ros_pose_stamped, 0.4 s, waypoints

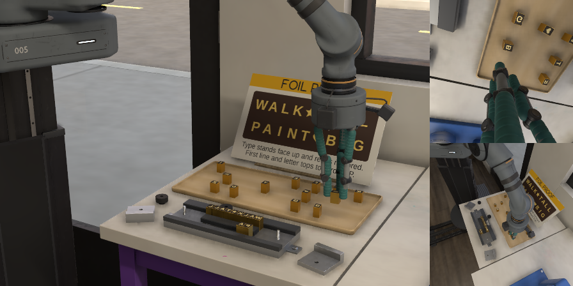R 521 444 72, 3 3 -100, -100 9 -2, 20. Camera 1333 -431 587, -77 55 -34, 58 81 -1
pose: {position: {x: 0.5206, y: 0.4440, z: 0.0721}, orientation: {x: -0.674, y: 0.739, z: 0.002, w: 0.020}}
gripper: {position: 0.0204}

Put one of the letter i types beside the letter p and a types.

pose: {position: {x: 0.4892, y: 0.3566, z: 0.0716}, orientation: {x: -0.868, y: 0.497, z: 0.004, w: -0.003}}
gripper: {position: 0.0157}
